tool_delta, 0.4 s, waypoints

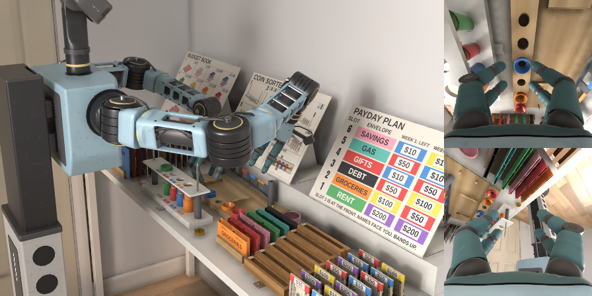R 109 536 1416, -40 90 14, -32 0 -95, 59, tips 19 -38 131, 19 38 131, -19 38 131, -19 -38 131. L -49 697 1700, -2 100 -1, 85 2 52, 38, tips 19 27 131, 19 -27 131, -19 -27 131, -19 27 131. Base. Camera 788, 0 34 94, 100 0 0

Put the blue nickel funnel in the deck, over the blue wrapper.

R500500500500500500500t500500500i500500500m500500500r500500500 L493509545498500500501i500500500m500500500r500500500 B500500500
